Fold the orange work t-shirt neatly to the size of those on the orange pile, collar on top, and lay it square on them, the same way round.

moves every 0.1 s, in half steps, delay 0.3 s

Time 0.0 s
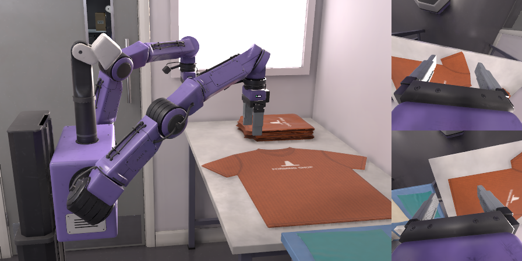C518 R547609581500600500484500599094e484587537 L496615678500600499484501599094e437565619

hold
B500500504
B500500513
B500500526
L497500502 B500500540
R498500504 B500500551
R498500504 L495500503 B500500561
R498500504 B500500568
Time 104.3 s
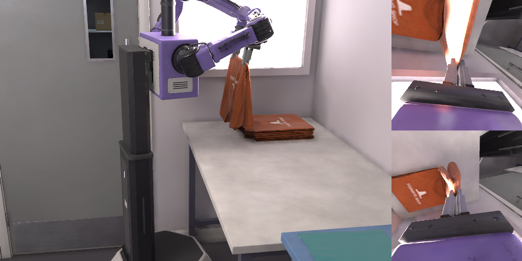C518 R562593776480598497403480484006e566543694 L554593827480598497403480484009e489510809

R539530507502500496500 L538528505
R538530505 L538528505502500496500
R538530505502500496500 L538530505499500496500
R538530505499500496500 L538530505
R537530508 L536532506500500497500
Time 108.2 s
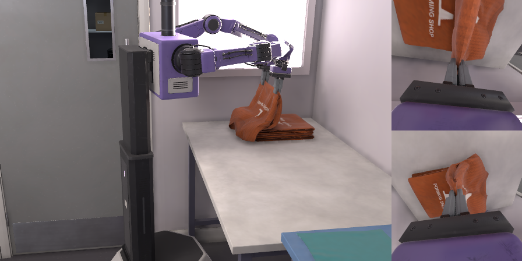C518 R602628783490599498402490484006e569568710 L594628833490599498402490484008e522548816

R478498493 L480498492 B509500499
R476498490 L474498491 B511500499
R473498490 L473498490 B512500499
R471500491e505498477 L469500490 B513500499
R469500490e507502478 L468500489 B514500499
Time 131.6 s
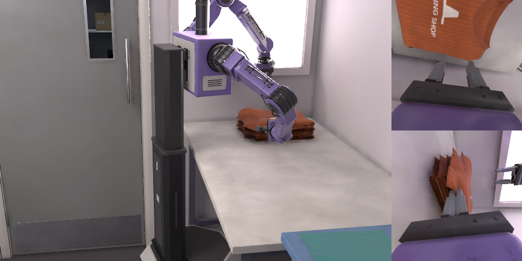C518 R589669768484522596496402522005e583604652 L593632833500600500401500484050e537516819

hold
R498498501
R500494503
R499490506
R499490508
R498490511
R496492512
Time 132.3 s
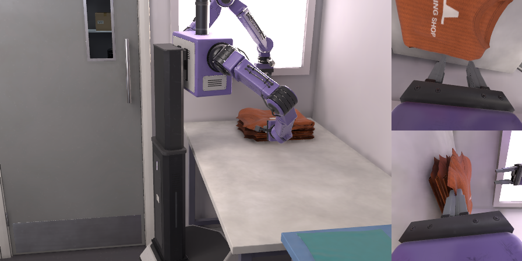C518 R589669768484522596496402522004e583604652 L593632833500600500401500484050e537516819

R498492514
R498496514
R498496514
R496498515
R496498515
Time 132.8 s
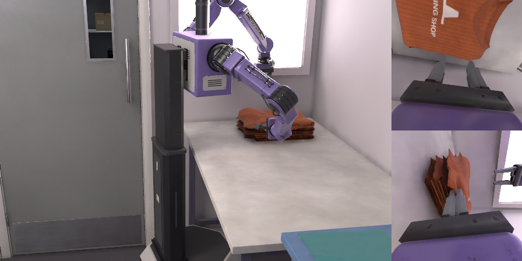C518 R589667771484522596496402522004e584603653 L593632833500600500401500484050e537516819

R496500515
R498500514
R499500516
R499500516
R497500517
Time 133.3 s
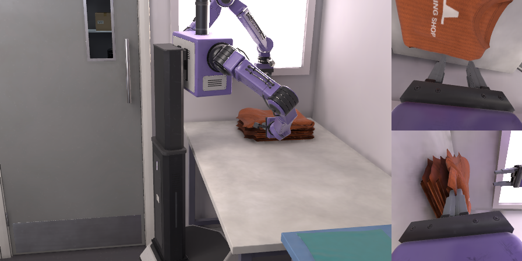C518 R588667774484522596496402522004e585604654 L593632833500600500401500484050e537516819

R496500515
R498500514
R498500511
R499500508
hold
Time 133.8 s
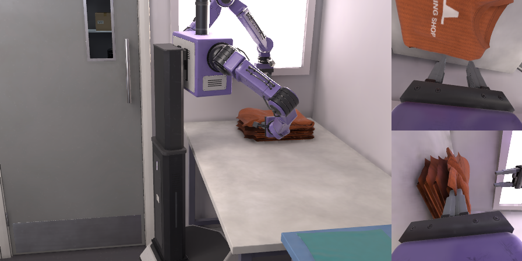C518 R588667777484522596496402522004e586606656 L593632833500600500401500484050e537516819

hold
hold
R500498500500500500526
R500494497
R501490494
R500500500500500500500
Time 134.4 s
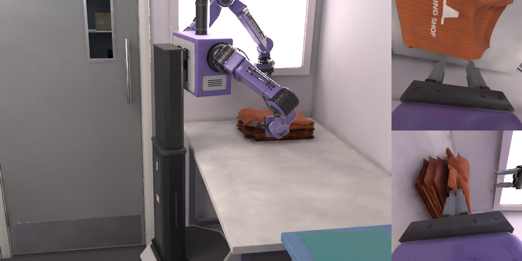C518 R588667778484522596496402522004e586607657 L593632833500600500401500484050e537516819

hold
hold
hold
hold
hold
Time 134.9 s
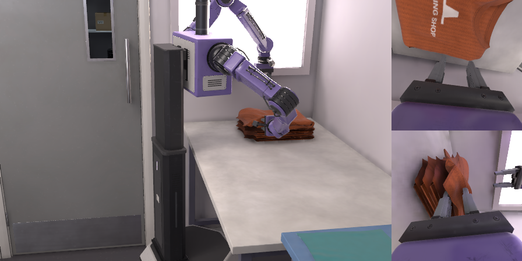C518 R588666778484522596496402521030e586606657 L593632833500600500401500484050e537516819

hold
R500498500
R499494498
R495492496
R490494497
R488496496
R486498498
R484500499
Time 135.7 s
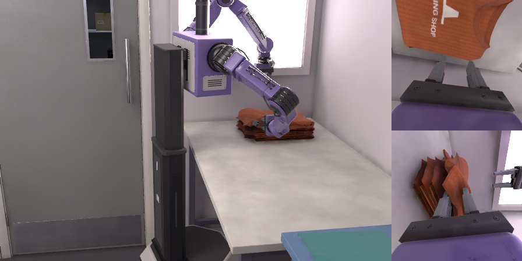C518 R587665778484522596496402521030e586606656 L593632833500600500401500484050e537516819

R484500499
R484500499
R485500496
R485500496
R485500496
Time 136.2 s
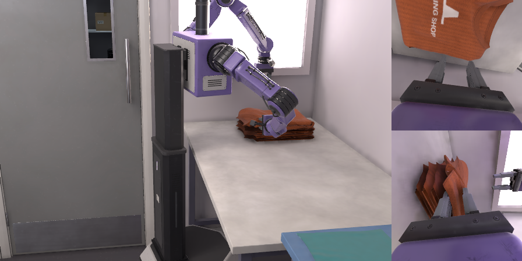C518 R585665777484522596496402521030e585606655 L593632833500600500401500484050e537516819

R484500499
R484500499
R484500499
R486500498
R485500496
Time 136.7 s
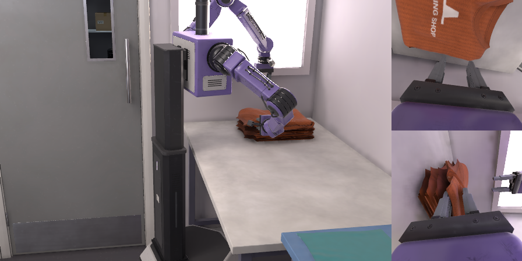C518 R582665777484522596496402521030e583606654 L593632833500600500401500484050e537516819

R485498496
R485500496
R485500496
R485500496
R485500496
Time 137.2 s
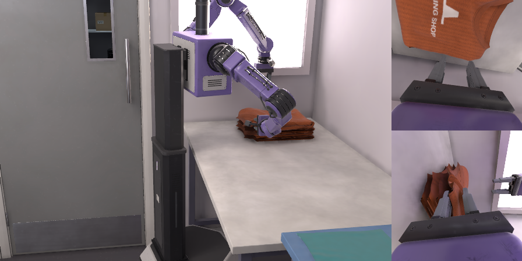C518 R578665776484522596496402521030e582607653 L593632833500600500401500484050e537516819

R485500496
R485500496
R487500495
R487500495
R487500495
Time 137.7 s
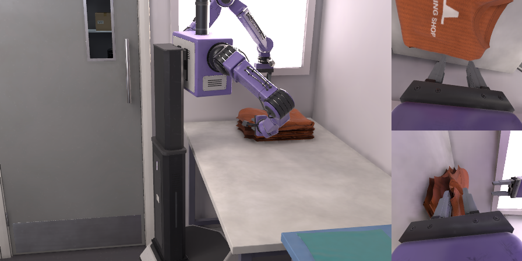C518 R575665775484522596496402521030e581607652 L593632833500600500401500484050e537516819

R485500493
R487500492
R489500491
R489500491
R488500489
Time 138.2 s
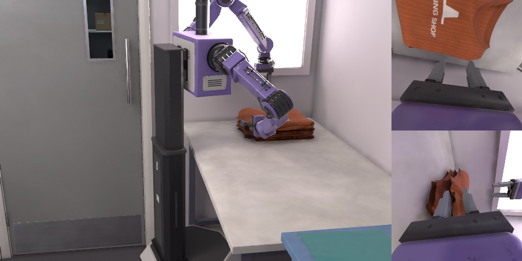C518 R572665774484522596496402521030e579607651 L593632833500600500401500484050e537516819

R489500488
R492498489
R494498487
R494500487
R494502485
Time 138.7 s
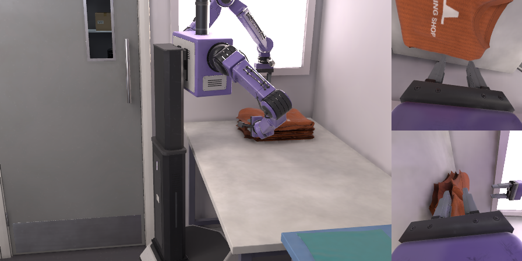C518 R570665772484522596496402521030e578607649 L593632833500600500401500484050e537516819

R494500485
R495500486
R495498486
R498498487
R500498486
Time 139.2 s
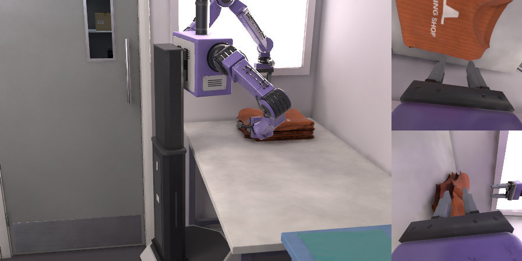C518 R569665769484522596496402521030e576605647 L593632833500600500401500484050e537516819

R500498486
R500498486
R498498484
R498498484
R500498486
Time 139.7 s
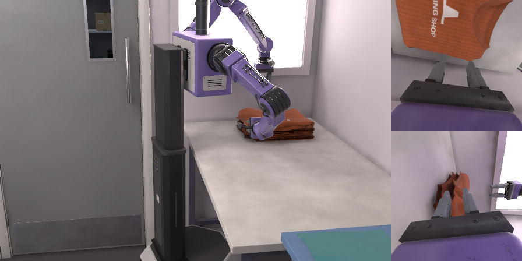C518 R569664766484522596496402521030e575603645 L593632833500600500401500484050e537516819

R502498486
R502498486
R502496486
R502496486
R502496486
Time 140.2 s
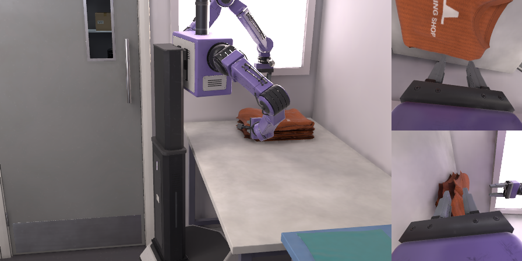C518 R569664763484522596496402521030e575601644 L593632833500600500401500484050e537516819

R501498484
R501498484
R502496486
R502496486
R502496486
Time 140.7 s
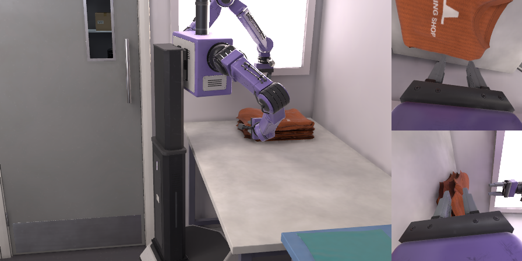C518 R569663760484522596496402521030e574599642 L593632833500600500401500484050e537516819

R502496486
R501496487
R500496490
R501498494
hold
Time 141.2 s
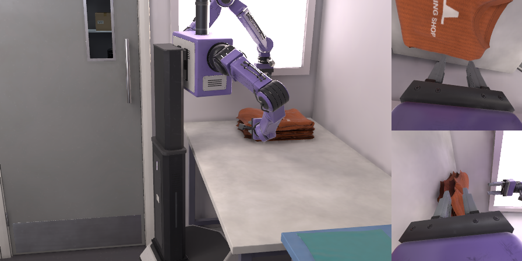C518 R570663757484522596496402521030e573597640 L593632833500600500401500484050e537516819

hold
R502496496 L499496498
R506492491 L499492496500500500504
R508488484 L497486492
R511484478 L496482488500500500507
R516478471 L494476485
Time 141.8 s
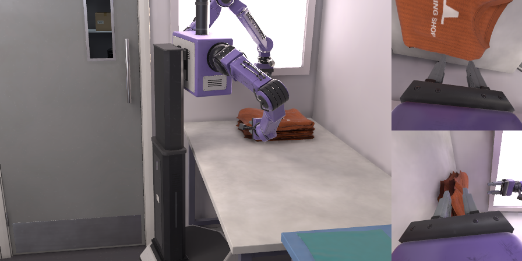C518 R570662756484522596496402521030e572595640 L593632833500600500401500484050e537516819

R520474466500500500508 L493472480500500500505
R525472463 L492470479
R526472460500500500506 L494470477500500500504
R528472460 L493470476
R528472460500500500508 L493470476500500500505
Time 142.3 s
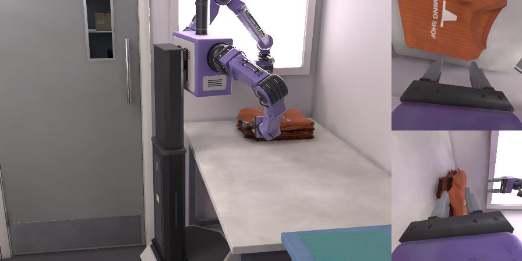C518 R573658750484522596496402521038e570590637 L592628830500600500401500484063e534514817

R530472462 L493470476
R530474462500500500507 L493470476500500500504
R532474463 L492470474
R532474463500500500507 L492472474498500501505
R532476463 L492472474e476488500
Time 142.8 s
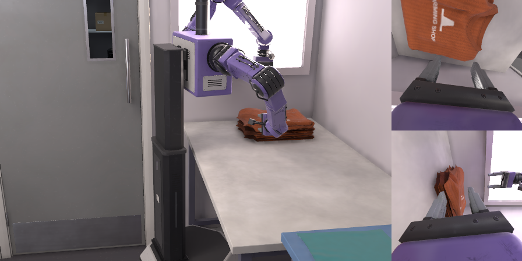C518 R579653743484522596496402522053e566582633 L591622826500600500401500484072e529511813

R534476461500500500507 L490474473500500500504e477488509
R535476463 L490474473e476488507
R535476463500500500507 L491476470500500500504e476490497
R535478463 L491476470e480492492
R535478463501500502507 L491478470498500501503e480492497
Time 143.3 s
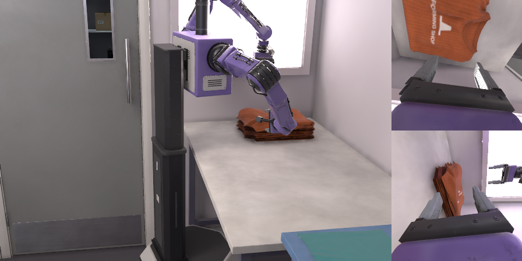C518 R586647734484522596496403522074e562577631 L589615820500600500401500484085e524508812

R531480468 L490480473e483494500
R528484473502500499507 L493486476e484496499
R521488481 L495490482e490496502
R517490486 L495492486500500500500e492496506
R511494492500500500500 Le496498508
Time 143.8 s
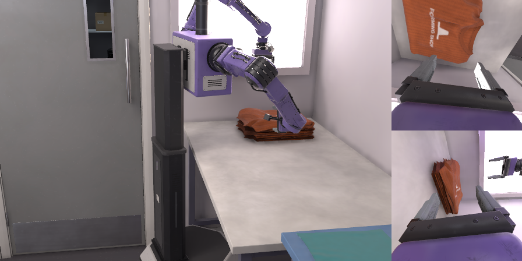C518 R593643726484522596497402522094e559573630 L587611814500600500401500484092e520506811

hold
hold
hold
hold
hold
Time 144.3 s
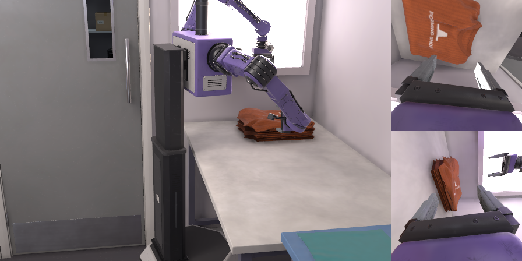C518 R596641724484522596496402522094e559573630 L586610812500600500401500484092e518506812

hold
hold
hold
hold
hold
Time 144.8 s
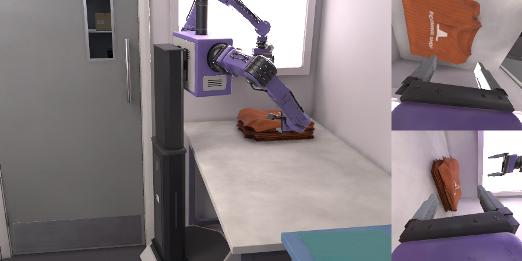C518 R596641724484522596496402522094e559573630 L586610812500600500401500484092e518506812

hold
hold
hold
hold
hold
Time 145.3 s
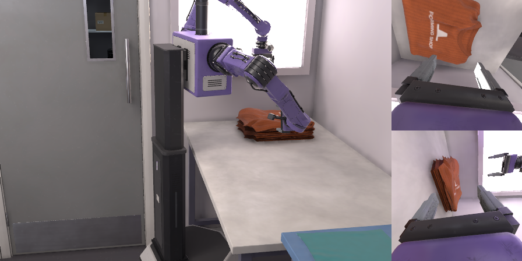C518 R596641724484522596496402522094e559573630 L586610812500600500401500484092e518506812

done
